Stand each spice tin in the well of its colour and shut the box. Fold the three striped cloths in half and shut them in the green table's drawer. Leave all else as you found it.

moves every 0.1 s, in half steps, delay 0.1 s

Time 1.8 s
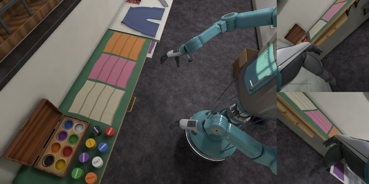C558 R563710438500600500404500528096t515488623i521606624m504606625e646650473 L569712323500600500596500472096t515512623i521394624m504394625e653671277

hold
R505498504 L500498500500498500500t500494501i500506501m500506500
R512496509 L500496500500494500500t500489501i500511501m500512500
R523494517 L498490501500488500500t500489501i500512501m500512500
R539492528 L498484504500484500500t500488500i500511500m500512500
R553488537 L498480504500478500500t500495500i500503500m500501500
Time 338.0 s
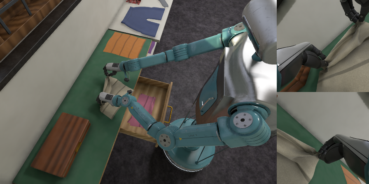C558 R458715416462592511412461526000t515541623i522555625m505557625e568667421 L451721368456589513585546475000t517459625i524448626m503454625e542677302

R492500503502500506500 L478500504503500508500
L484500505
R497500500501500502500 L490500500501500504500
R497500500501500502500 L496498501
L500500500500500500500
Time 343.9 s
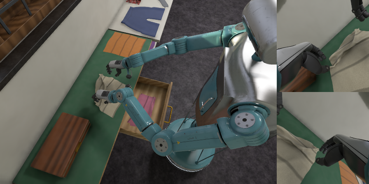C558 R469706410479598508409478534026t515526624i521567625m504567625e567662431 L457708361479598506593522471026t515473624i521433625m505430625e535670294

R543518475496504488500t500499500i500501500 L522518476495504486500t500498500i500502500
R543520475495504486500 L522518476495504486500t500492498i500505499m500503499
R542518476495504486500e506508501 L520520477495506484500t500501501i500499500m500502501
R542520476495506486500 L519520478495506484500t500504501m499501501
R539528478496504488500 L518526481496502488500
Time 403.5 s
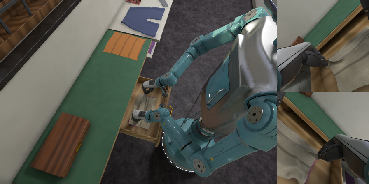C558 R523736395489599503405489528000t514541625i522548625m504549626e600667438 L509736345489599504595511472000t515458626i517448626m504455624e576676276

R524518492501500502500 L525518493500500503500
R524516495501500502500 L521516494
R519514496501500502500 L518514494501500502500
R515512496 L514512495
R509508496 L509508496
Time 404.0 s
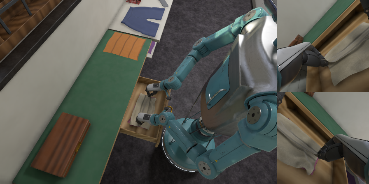C558 R529741394488599504405487528000t514541625i522548625m504549626e604670437 L515741344487599504595513472000t515458626i517448626m504455624e582677275

R506504498 L506504498
L503502500
hold
hold
hold
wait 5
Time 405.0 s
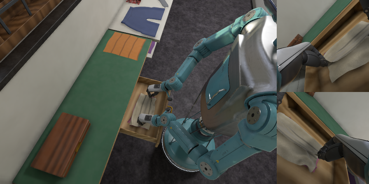C558 R531742393487599504405487528000t514541625i522548625m504549626e605670436 L516742343487599504595514472000t515458626i517448626m504455624e583678274

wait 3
R502502499 L502502499
R504504499500500503500 L504502499
R506504498 L506504498
R509504498 L509504498500500503500
R510506497501500502500 L510506497
R510506497 L510506497501498502500
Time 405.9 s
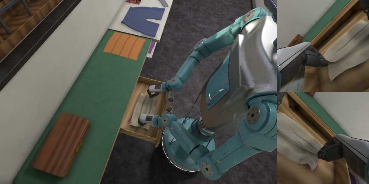C558 R532743393486599504405486528000t514541625i522548625m504549626e606671436 L518743343486599504595514472000t515458626i517448626m504455624e585678274

R509506496 L509506498
R509506496 L510506497501500502500
R510506497 L510506497
R510506497 L510506497
R510508497 L509508498
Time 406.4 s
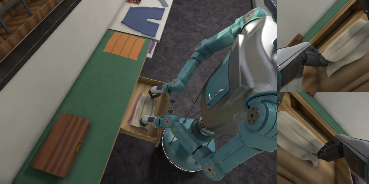C558 R535744392485599504405485528000t514541625i522548625m504549626e608672436 L520744342485599505595516473000t515458626i517448626m504455624e587678274

R509508496 L509508498499500498500
R508508497 L508506497
R506506498 L508506497
R506504498 L506504498
R504502499499500498500 L504502499499500498500
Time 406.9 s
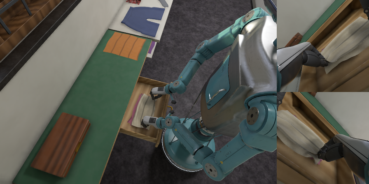C558 R537746391486599504405485528000t514541625i522548625m504549626e609673435 L522746341486599504595515472000t515458626i517448626m504455624e589678273

hold
hold
hold
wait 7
Rt503518493i498489495m501495497 L500500500500500497500t502480492i502517493m500503498
R500498500499500496500t502505497i499501499m500506499 Lt501494497i503506498m500491501
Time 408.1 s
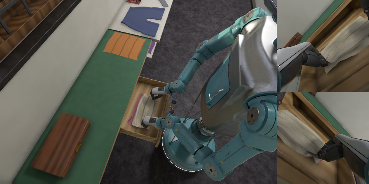C558 R537746391486599504405486528000t514541625i522548625m504549626e610673435 L523746341487599504595514472000t516458626i518448626m504455624e589678273

Rt502486500i500519502m500523502e489494506 L498498501499500496500t499511499i501486500m500478502
R498496501499500496500t501477500i499526501m500524500 Lt497522499i497477499m500467503
R500498500499500496500t501477500i499522500m501516499 L498496501499500496500t499527499i499476499m500477500
R499498498499500496500t500487500i499513499m500509499 L500496500499500496500t499517499i499486499
R499498498 Lt500507500i499495500
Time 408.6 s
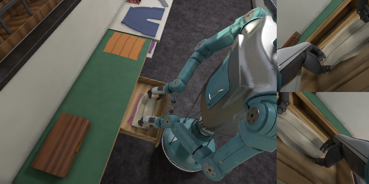C558 R537746391490599503404490528041t515518624i521575626m504573625e608672436 L523746341491600503596510472043t515482624i521424625m504424625e587678273

R500498500499500498500t500499500i500502500m500503500 L500500500499500498500t500501500
Li500501500
Li500501500
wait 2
R501500504 L499500496
R502500509 L498498491
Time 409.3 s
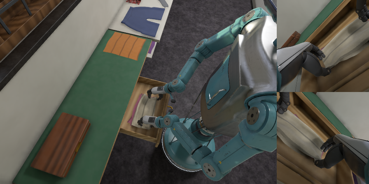C558 R537746391491600502404491528044t515517624i521577626m504576625e608672436 L523746341492600502596509472044t515483624i521424625m504423625e587678273

R506498515 L497496482
R510494523 L495492476
R506484528499500498500 L491480479
R499472526499500496500 L486468485499500498500
R492458519 L482456496499500496500e472488483
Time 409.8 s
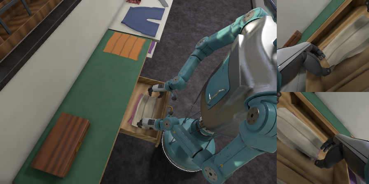C558 R539743396492600502404492528044t515517624i521577626m504576625e610669442 L521742337492600503596509472044t515483624i521424625m504423625e586676268

R486450511499500496500 L480448503498500494500
R479448509498500494500 L480446510498500494500
R476448505498500494500 L479448516498500494500
R474448505499500496500e472480513 L480450520498500494500
R472448506498500494500e468478511 L480452523498500494500
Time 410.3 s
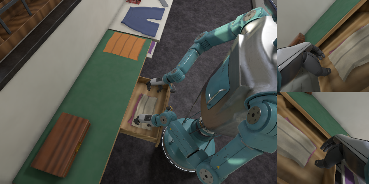C558 R534730399496600501404496528044t515517624i521577626m504576625e605665447 L516729339497600501596503472044t515483624i521424625m504423625e578674269

R472450506498500494500e472478509 L477452523498500494500
R472450506498502494500 L475450524499500496500
R471448505498500494500 L477450523498500494500
R471450505500500493500 L479452521498500494500
R474456505501500494500 L479456521499500496500
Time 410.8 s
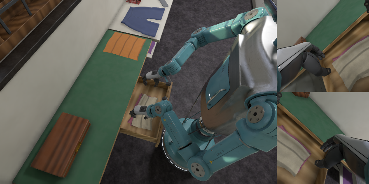C558 R527716400502600499404502528044t515517624i521577626m504576625e598659449 L510716345502600499596498472044t515483624i521424625m504423625e569673275

R478462504499500496500 L482462519499500496500
R484472502498500497500 L487474512
R490484500 L493484508499500498500
R496492501 L497492502
hold
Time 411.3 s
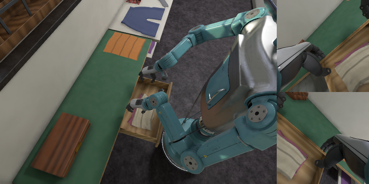C558 R522708401505600498404505528044t515517624i521577626m504576625e594657449 L507708348505600498596495472044t515483624i521424625m504423625e564672280

R500500500 L500500500
hold
hold
B500495500
B500487500
B500477500
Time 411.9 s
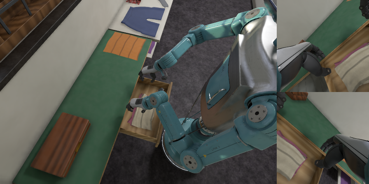C558 R523708403505600499404505528044t515517624i521577626m504576625e595657451 L508708350505600499596495472044t515483624i521424625m504423625e565672282

L501500504500500500500 B501468500
B501460500
B501453500
B501447500
B501441500
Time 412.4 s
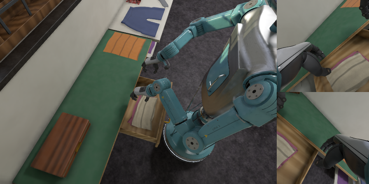C558 R528708423505600499404505528044t515517624i521577626m504576625e600657468 L513708370505600499596495472044t515483624i521424625m504423625e569672298

L500500500 B501437500
B501435500
B501433500
B501433500
B501434500
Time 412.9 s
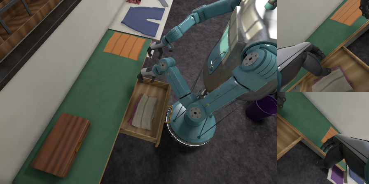C558 R539708461505600498404505528044t515517624i521577626m504576625e611657509 L524708408505600499596495472044t515483624i521424625m504423625e581672339

B501437499
B501440500
B501445500
B500451500
B500459500
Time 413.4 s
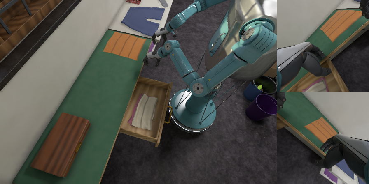C558 R547708490505600498404505528044t515517624i521577626m504576625e619657535 L532708437505600498596495472044t515483624i521424625m504423625e588672365

B501466500
B501474500
B500484500
B500493500
hold
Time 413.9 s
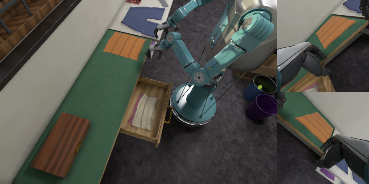C558 R551708505505600498404505528044t515517624i521577626m504576625e623657551 L536708452505600498596495472044t515483624i521424625m504423625e593672382

L499500498
hold
hold
hold
hold
R494502502t500496500i500504500m500504500 L495502504t500504500i500495500m500495500
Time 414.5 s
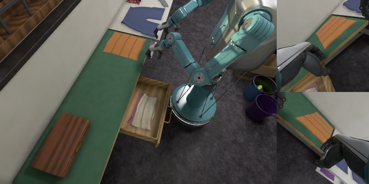C558 R551708504505600498404505528044t515517624i521577626m504576625e623657552 L536708451505600499596495472044t515483624i521424625m504423625e593672382

R488504504t500490500i500509500m500510500 L489504508t500510500i500489500m500490500
R476508508i500509500 L478508514
R466512511 L467512520
R456516515 L459516529
R452516516 L454516532
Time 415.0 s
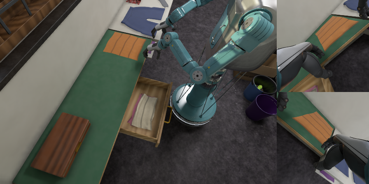C558 R546710506505600498404505528063t515508624i521586626m504586625e621656550 L531710454505600498596495472063t515492624i521414625m504414625e591671386

R448518517 L453518531
R448518517 L453518531
R449518516 L453520531
R452520516 L452520529
R455524514 L457522525
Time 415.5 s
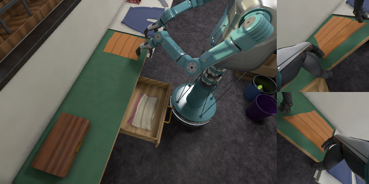C558 R533715510505600498404506528064t515508624i521586626m504586625e615655544 L519715463505600498596494472064t515493624i521413625m504414625e584668398

R461524512 L463524521
R473526508 L472526513
R484524505 L482524509
R490518503 L491518504
R496510501 L496512501
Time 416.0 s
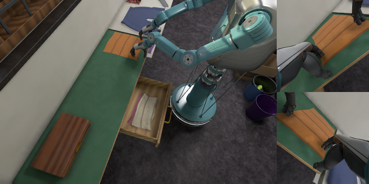C558 R524721513505600498404505528064t515508624i521586626m504586625e610654537 L510721467505600498596494472064t515493624i521413625m504414625e580663407

R500504500
hold
hold
R500502500
hold
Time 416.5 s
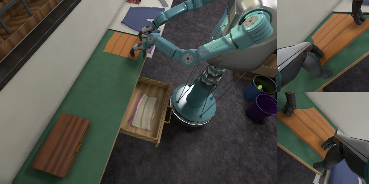C558 R523723513505600498404505528064t515508624i521586626m504586625e609654536 L509723468505600499596495472064t515493624i521413625m504414625e580663408

R500500500
L500502500
R501502502 L500504500
R500506503 L501506502
R500508503 L500506500
R501506502 L500506500
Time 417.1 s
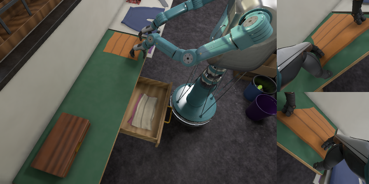C558 R523724513505600498404505528064t515508624i521586626m504586625e609654536 L509724468505600499596495472064t515493624i521413625m504414625e580663409

hold
hold
L500500500
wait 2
R500502500 L500502500
R500504500 L500504500
R500506500
L500504500
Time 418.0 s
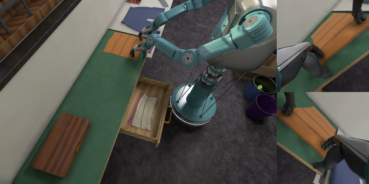C558 R524724514505600498404505528064t515508624i521586626m504586625e609654536 L509725468505600499596495472064t515493624i521413625m504414625e580663409

R502506499m500501500
Lm501499501
hold
Rm500501500
L502504499
R503504498 L503504498
R506504495i501501500m500502501 L506504495
R511506492 L511506492
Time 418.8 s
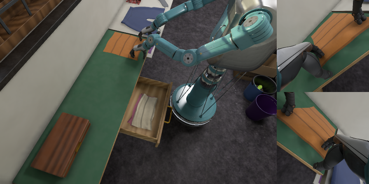C558 R524725513504600499404504529065t515507624i521587626m504587625e610655536 L509724467504600499596496472065t515493624i521413625m504413625e580664408

R516504488 L516506488
R520506483 L521504484
R521506481i500499500m501496500 L524504482m499504500
R526504481m502494500 L523506480
R526504481 L523504480m499505500
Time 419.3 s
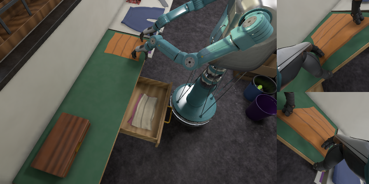C558 R528724510504600499404504528067t515507624i522587626m503591625e613657537 L514724464504600499596496472066t515493624i521413625m505410626e584667402

R524506482m501493500 L524504479m499505500
R524504482 L524504482m499505500
R524504482 L523504480m500505499
R524504482m500495500 L523504480
R524504482 L524504482
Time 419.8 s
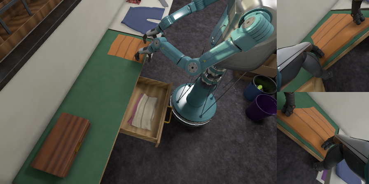C558 R533725506504600499404504528065t515507624i522586626m505587625e615659538 L519724460504600499596496472065t515493624i521413625m504413625e587670397

R524504482 L523502480m500502500
R521504484 L521502484i500502500
R518504487m500497500 L516504488m500499501
R514504489 L513504490
R511506494m500498500 L508504491m500499500
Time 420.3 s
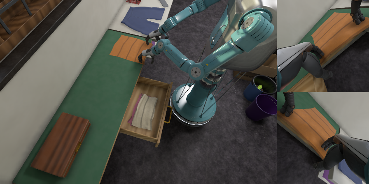C558 R538725502504600499404504528064t515507624i522586626m504585625e618661538 L525725456504600499596496472064t515493624i521413625m504414625e591672391

R508506497 L505504494m500501500
Rm500498500
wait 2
L500500500m499502500
Ri499500500 L500500497
L499496498m499502500
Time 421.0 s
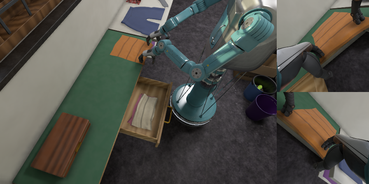C558 R539725501504600499404504528065t515507624i521587626m504587625e619661539 L525724455504600499596495472064t515493624i521414625m504413625e591672391

L496492501
L489490506
L484494509m500499500
L484498509
L484500509
